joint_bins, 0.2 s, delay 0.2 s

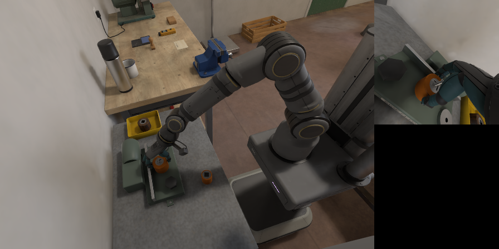R joints 21 25 8 106 22 15 -34, 553 -84 73, 0 1 -100, 100 -1 0, 56, tips 13 2 104, 18 71 105, 3 71 105. Torso joints 510. Base. Camera 474 278 672, -9 -64 -76, -96 27 -11

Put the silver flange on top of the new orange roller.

123 118 121 125 123 141 136 218 128 130 128 128 128 128 128 128 128 128 128 128 128
